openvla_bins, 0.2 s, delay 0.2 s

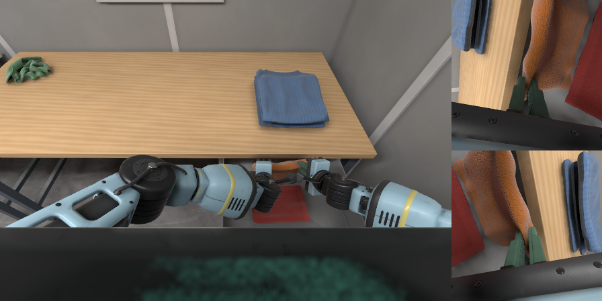R 270 55 761, -18 -27 95, 0 -96 -28, 8. L 132 62 760, 15 -26 95, 1 96 27, 8. Base. Head 0 52. Camera 1434, 0 -62 -79

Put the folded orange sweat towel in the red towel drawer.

127 143 120 113 128 128 10 128 143 119 114 128 128 12 128 128 128 128 128
